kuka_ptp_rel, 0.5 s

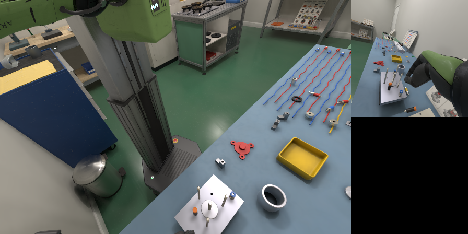R joints -42 89 85 50 76, 384 -405 1021, 11 47 -88, 74 55 38, 0, tips 18 40 123, 17 54 124, 7 44 65, -10 42 57. Torso joints 817. Base. Camera 420 -412 1351, -42 56 -72, 87 48 -13

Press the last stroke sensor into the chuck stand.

PTP_REL {A1 2.43, A2 -4.03, A3 3.19, A4 -8.76, A5 -6.18}
GRIP(0.4)
SET_thumb({thumb_x -1.8, thumb_y 1.0, thumb_z 1.7})
SET_index({index_x -0.1, index_y -1.5, index_z 2.0})
SET_middle({middle_x 0.1, middle_y -1.2, middle_z 8.6})
SET_ring({ring_x 0.0, ring_y -2.0, ring_z 9.1})
